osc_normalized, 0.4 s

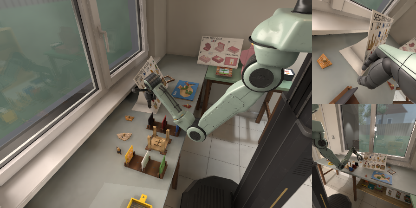R 576 -233 129, 0 0 -100, 34 -94 0, 12, tips 19 34 148, 21 78 150, 8 52 89, -13 49 80. Base. Camera 280 617 779, 23 -78 -59, -96 -27 -2

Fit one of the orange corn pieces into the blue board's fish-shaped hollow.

[0.408, 0.237, -0.117, 0.006, -0.003, -0.472, 0.79, 0.000, 0.000, 0.000, 0.000, 0.000, 0.000, 0.000, 0.000, 0.000, 0.000, 0.000, 0.000, 0.000, 0.000, 0.000]
